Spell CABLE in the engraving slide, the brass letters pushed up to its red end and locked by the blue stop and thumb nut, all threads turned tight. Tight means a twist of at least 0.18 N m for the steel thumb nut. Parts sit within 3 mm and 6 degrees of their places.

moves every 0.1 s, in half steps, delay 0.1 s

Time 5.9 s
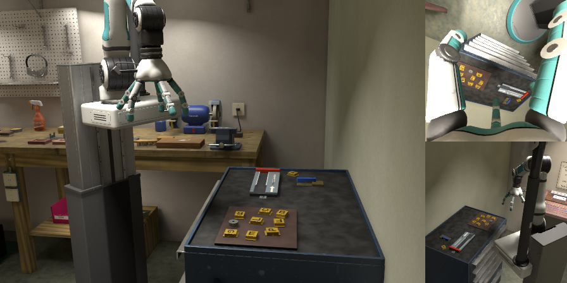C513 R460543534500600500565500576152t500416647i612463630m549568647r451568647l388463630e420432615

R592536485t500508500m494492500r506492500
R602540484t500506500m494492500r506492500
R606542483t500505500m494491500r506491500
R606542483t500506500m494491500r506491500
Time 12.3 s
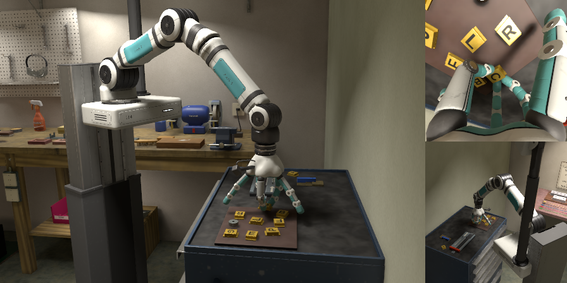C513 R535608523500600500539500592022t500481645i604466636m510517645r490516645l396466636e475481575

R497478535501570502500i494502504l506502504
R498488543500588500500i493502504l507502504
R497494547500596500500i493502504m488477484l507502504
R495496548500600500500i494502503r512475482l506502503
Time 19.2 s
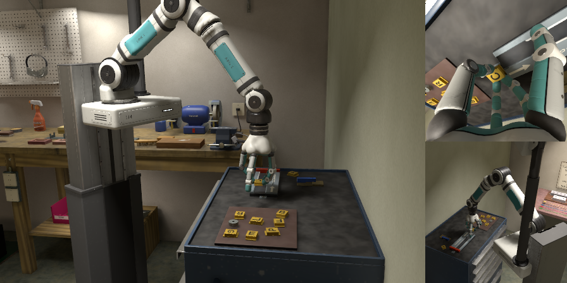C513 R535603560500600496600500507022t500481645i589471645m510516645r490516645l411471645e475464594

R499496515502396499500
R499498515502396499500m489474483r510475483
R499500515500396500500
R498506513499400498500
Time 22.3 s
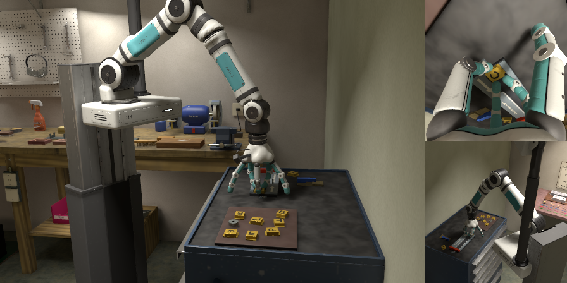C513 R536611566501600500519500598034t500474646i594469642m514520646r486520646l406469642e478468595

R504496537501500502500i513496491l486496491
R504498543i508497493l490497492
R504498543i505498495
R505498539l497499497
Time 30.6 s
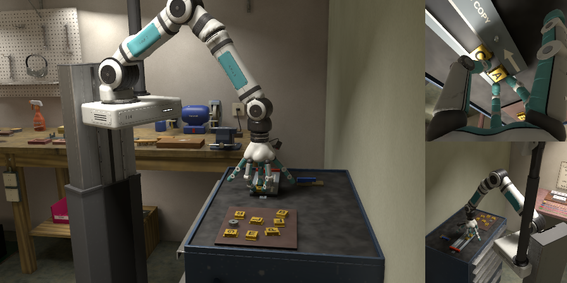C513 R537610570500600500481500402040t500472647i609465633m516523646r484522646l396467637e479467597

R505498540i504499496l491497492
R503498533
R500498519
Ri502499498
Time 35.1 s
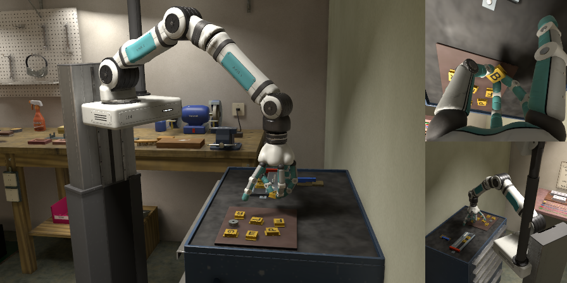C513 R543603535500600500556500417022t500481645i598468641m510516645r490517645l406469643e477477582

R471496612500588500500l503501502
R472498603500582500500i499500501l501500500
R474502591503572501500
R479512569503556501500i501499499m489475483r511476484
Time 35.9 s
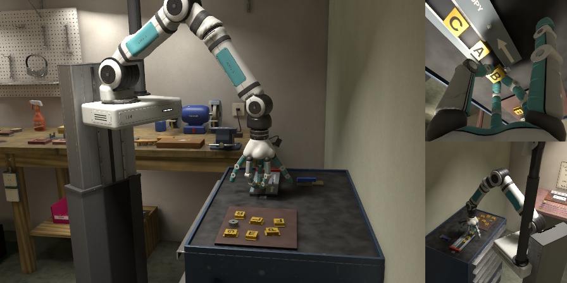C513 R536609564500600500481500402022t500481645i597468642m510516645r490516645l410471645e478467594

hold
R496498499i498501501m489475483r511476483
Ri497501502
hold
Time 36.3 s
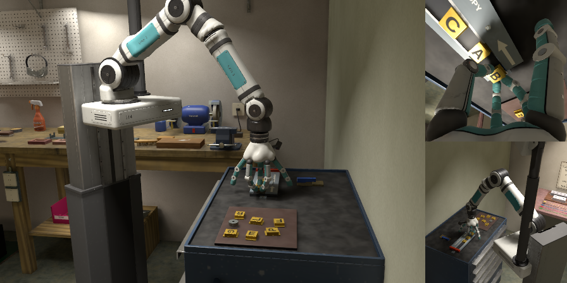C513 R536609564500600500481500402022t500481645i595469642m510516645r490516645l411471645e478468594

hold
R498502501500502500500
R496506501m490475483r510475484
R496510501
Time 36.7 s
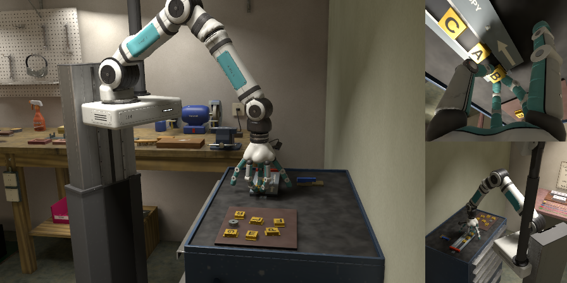C513 R536610564500600500480500402022t500481645i593470644m510516645r490516645l411471645e478468594

R496508501
R498504501
hold
R496498499
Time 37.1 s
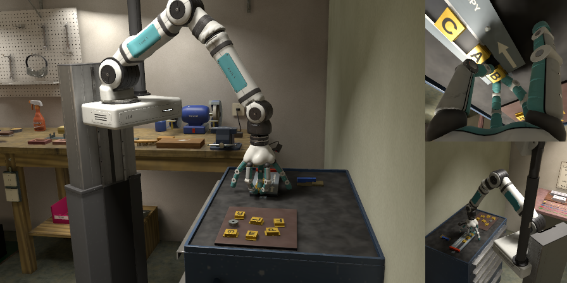C513 R536612564500600500480500402022t500481645i593470644m510516645r490516645l411471645e479469593

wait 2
Ri501500499m491474483r509475484
Rt500516491m494487493r505487493
R496498501t500501500i500500501m499500500r501500500
Rt500500499m500501500r500501500
R497498503t500500499
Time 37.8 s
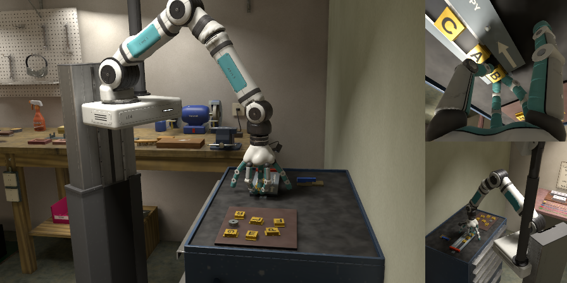C513 R536612564500600500480500402024t500480645i594470643m510517645r489517645l411471645e479469593

Rt500500499i499500500m500500499r499500499
Rt500500499m501500499
R499494503t500497500m502502500r497502500
R500488506t500496500m503503500r497503500
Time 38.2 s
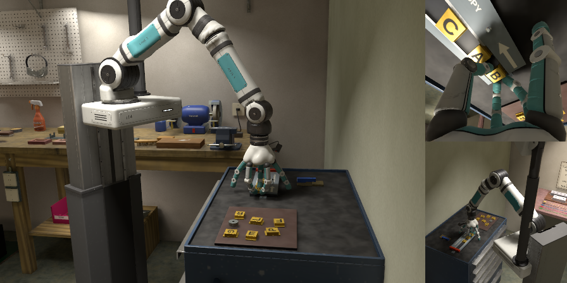C513 R536612565500600500480500402028t500478645i592470644m512518645r489519645l411471645e479469594

R501488516t500497500m502502500r498502500
R503492528500498500500t500498501i510497494m502502501r498502501l489496494
R505496539i512496492l487496493
R506498542l489496493
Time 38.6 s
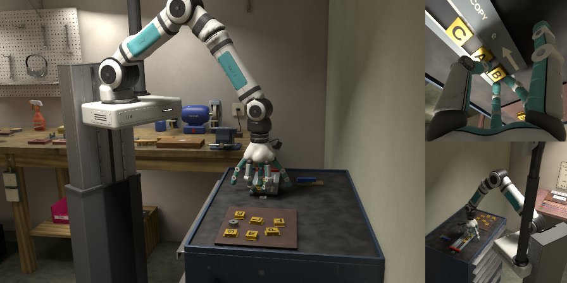C513 R536610568500600500481500402035t500474645i595469643m514521645r486521645l409470644e479468596

R505498539r499501500l494498496
R503498533
R501498523
R499498511
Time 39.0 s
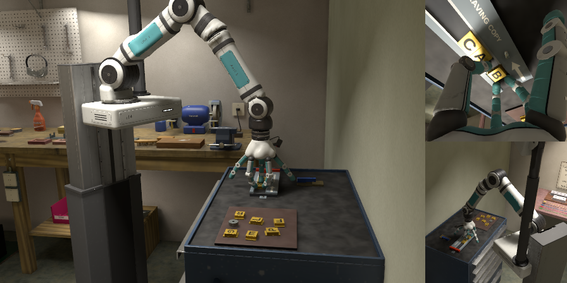C513 R538610577500600500481500402037t500474646i605466636m515521646r485522646l397466637e480467600

Rm501500500
hold
Ri501500500l499500499
R496490499t500499500i504499497m501501500r499500500l495499496
R497478499i505498495l493498494
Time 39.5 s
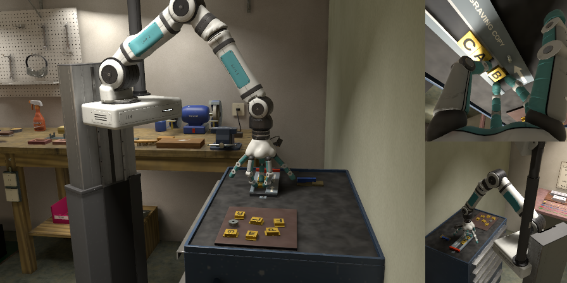C513 R538610577500600500481500402037t500474646i606466635m515521646r485522646l397466637e480466601

R497466492499492498500t500498501i505498495l494498495
R493462481499478498500i504498496r499501501l496498497
R490470463500456500500i503499497l497499498
R489484444500432500500l497499498
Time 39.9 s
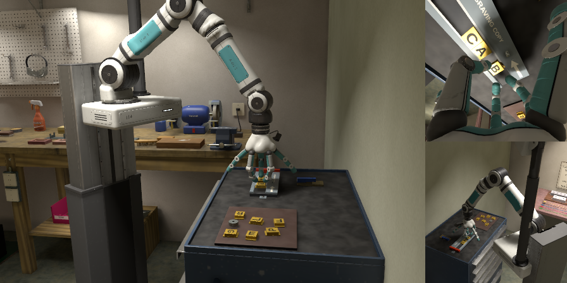C513 R538604575500600500493500400040t500472647i611464630m516522646r484523646l389464631e476463600

R489494432502416499500
R487498426500410500500
R485498425500408500500i501500500
R485498425500408500500
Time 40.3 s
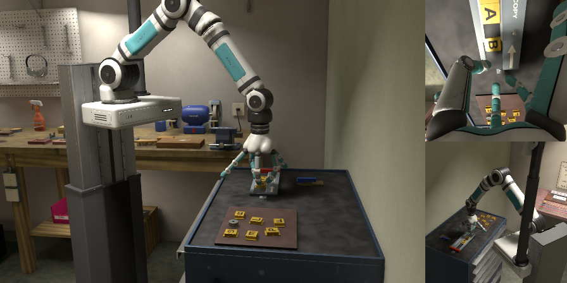C513 R536603560500600500551500414040t500472647i612463629m516522646r483523647l387463629e475465592

R485498427500408500500
R487498426500408500500
R487498426499408498500
R485498427499408498500
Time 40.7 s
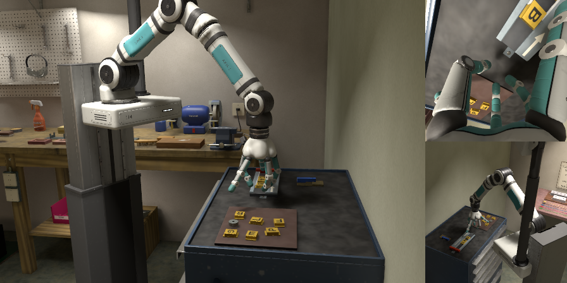C513 R533603544500600501594501465040t500472647i613463629m516522646r483523647l387463629e473469584

R485498427497408499500
R485498425498408501500
R487498424500406500500
R487498424500404500500
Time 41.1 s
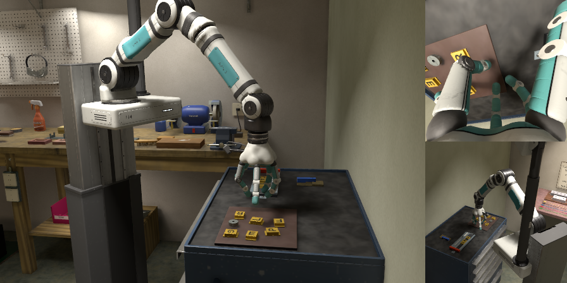C513 R531602528500600500595500532040t500472647i613463629m516522646r483523647l387463629e471474577

R486498422499404498500
R487500424499408498500
R487510439500422500500
R491520455498442501500
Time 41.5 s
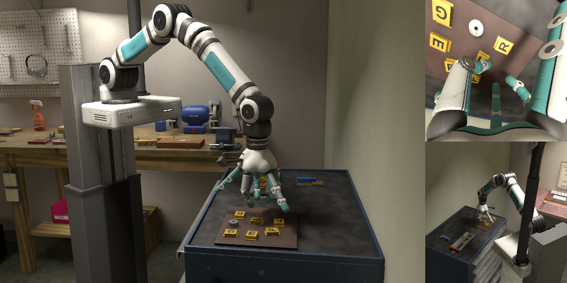C513 R528603512500600501553499585040t500472647i613463629m516522646r483523647l387463629e470481570

R493528473497466499500
R496526489499484498500
R497516499
hold
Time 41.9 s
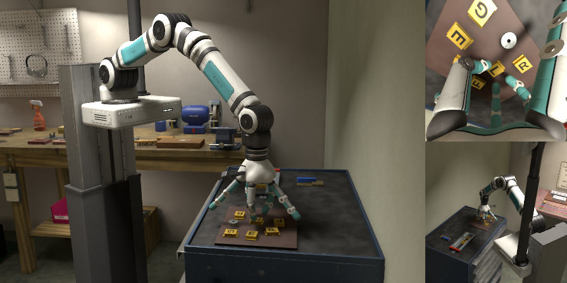C513 R527608507500600500533500594040t500472647i613463629m516522646r483523647l387463629e470486567

hold
hold
hold
R498510501t500504500m499498501r502497500
R498520501t500506500m497495501r503495500
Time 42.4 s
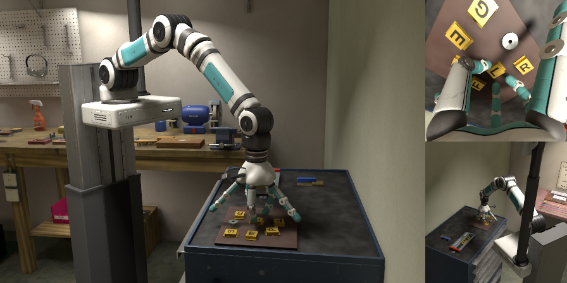C513 R528610507500600500533500594039t500472647i613463629m516522646r484523647l387463629e471487567

R496518501t500506499m497496500
R498506501t500506500m496495500r504495500
Rt500505500m497496500r504495500
R496500501t500509496i499500501m495493496r505493496l501501501
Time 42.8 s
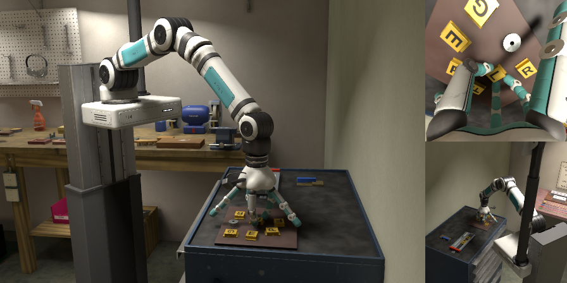C513 R528612507500600500533500594028t500479647i613463629m513518648r487518648l387463629e471488567

R496502501t500520486i496501503m489484488r511484488l504501503
R496500501t500525482i493502506m487481485r513481485l507502506
R498484501t500522485m489483488r511484488l506502505
R499466503t500528481i494502505m487479485r513480485l506502505
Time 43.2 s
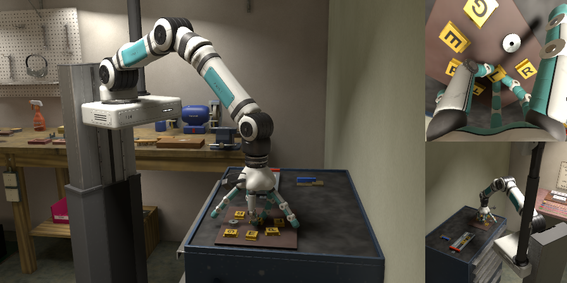C513 R527612507500600500533500594023t500480645i608465633m510516645r489516645l392465633e471489567

R498456507500508500500t500529479i494502505m487478484r513478484l506502505
R499456515500522500500i494502505m487477483l506502504
R502466531500548500500i494502504r513478483l506502504
R506480547500572500500t500529479i497501502l506502504
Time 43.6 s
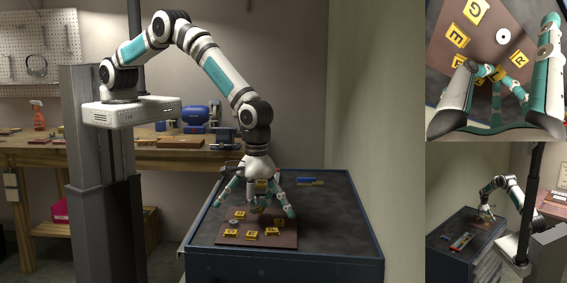C513 R528604509500600500544500590022t500481645i601467639m510516645r490516645l399467639e470483569

R506492559501586502500l507502504
R507496563501594502500i498501501r512477484
R507498563500598500500
R507498563500598500500i497501502m488476483r511477484l503501502
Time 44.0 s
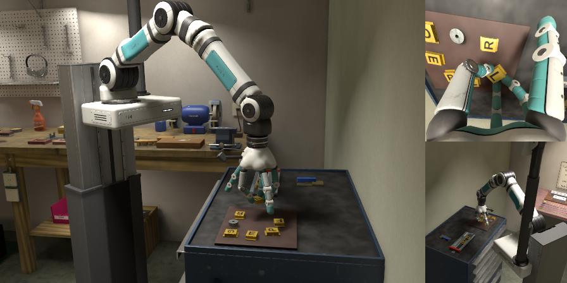C513 R530603522500600500589500545022t500481645i598468641m510516645r490516645l406469643e471476574

R507496563500598500500i497501502l503501501
R505498564500598500500
R505498564500596500500
R504498562500594500500m489476483l501501501
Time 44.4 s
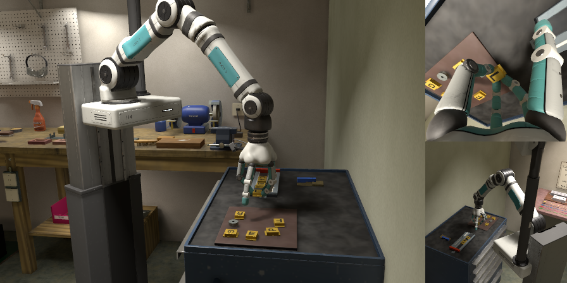C513 R532603537500600500594500467022t500481645i595469643m510516645r490516645l410470644e473470582

R506496561500594500500
R506498559502594499500
R506498559502594499500
R504498560500594500500t500529478r510476484
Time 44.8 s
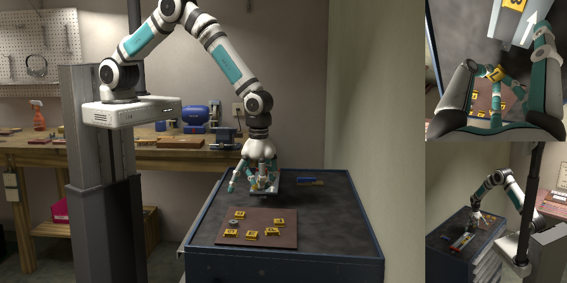C513 R534603550500600500552500414022t500481645i594469643m510516645r490516645l411471645e474466588

R504498562500594500500
R506506555500586500500
R505518545500570500500m490475483
R500528530502548499500
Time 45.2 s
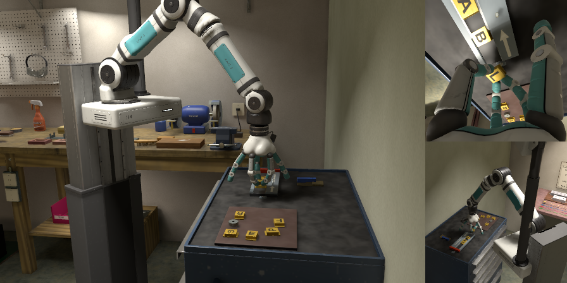C513 R535604561500600500498500400022t500481645i594469643m510516645r489516645l411471645e475465593

R499530515502524499500
R497522503500508500500
R498508501499502498500
hold
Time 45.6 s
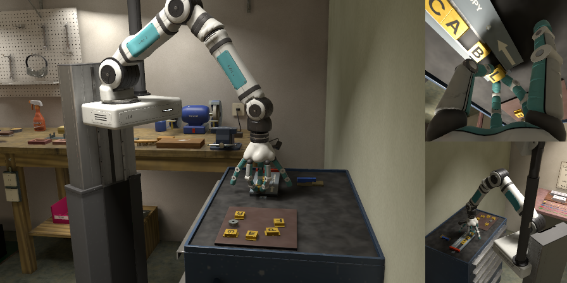C513 R536610564500600500481500402022t500480645i594469643m511516645r490516645l411471645e478468594

R496496499500500500500t500530478m490475483r509476484
hold
R497498499
hold
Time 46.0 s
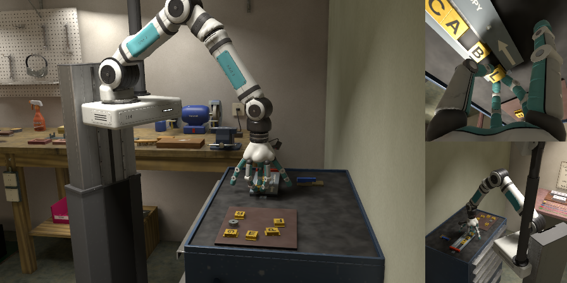C513 R536609564500600500481500402022t500480645i594469643m511516645r489516645l411471645e478468594

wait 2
R496502501
R496508501m491475483r508476484
R497510499500502500500
R497508499
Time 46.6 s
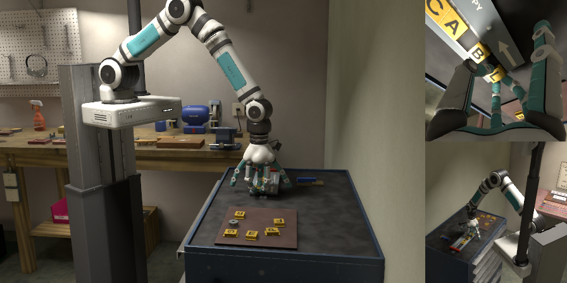C513 R536611564500600500481500402022t500480645i594469643m511516645r489516645l411471645e479469593

hold
hold
hold
R496498501t500516491m494487493r505488494
Rt500501500m500499500r500499500
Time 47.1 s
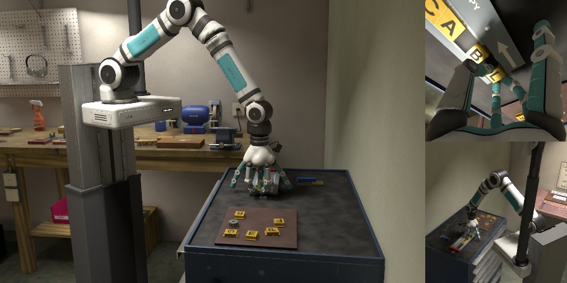C513 R536612564500600500481500402022t500480645i594469643m511516645r489516645l411471645e479469593

R497498503t500499500m501500500r499500500
Rm500500499r500500499
Rt500500499m500500499r500500499
R498498501t500500499r499500499
